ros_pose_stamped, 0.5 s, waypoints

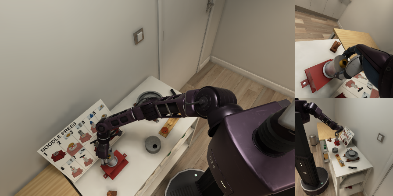R 493 -290 169, 0 0 -100, 46 89 0, 51, tips 13 6 105, 20 70 105, 5 70 105, -9 36 47, -18 35 43. Base. Camera 315 74 1097, -11 -59 -80, -96 27 -7
pose: {position: {x: 0.4930, y: -0.2903, z: 0.1687}, orientation: {x: -0.235, y: -0.972, z: 0.000, w: 0.001}}
gripper: {position: 0.0511}
thumb: {thumb_x: 0.0127, thumb_y: 0.0060, thumb_z: 0.1047}
index: {index_x: 0.0201, index_y: 0.0697, index_z: 0.1054}
middle: {middle_x: 0.0055, middle_y: 0.0698, middle_z: 0.1050}
ring: {ring_x: -0.0086, ring_y: 0.0355, ring_z: 0.0473}
little: {little_x: -0.0182, little_y: 0.0348, little_z: 0.0429}
base: {forward: 0.0000, left: 0.0000, turn_left: 0.000}

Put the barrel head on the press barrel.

pose: {position: {x: 0.4930, y: -0.2907, z: 0.1659}, orientation: {x: -0.609, y: -0.793, z: 0.003, w: 0.005}}
gripper: {position: 0.0366}
thumb: {thumb_x: 0.0120, thumb_y: 0.0259, thumb_z: 0.1027}
index: {index_x: 0.0189, index_y: 0.0593, index_z: 0.1045}
middle: {middle_x: 0.0054, middle_y: 0.0593, middle_z: 0.1032}
ring: {ring_x: -0.0089, ring_y: 0.0351, ring_z: 0.0470}
little: {little_x: -0.0176, little_y: 0.0340, little_z: 0.0435}
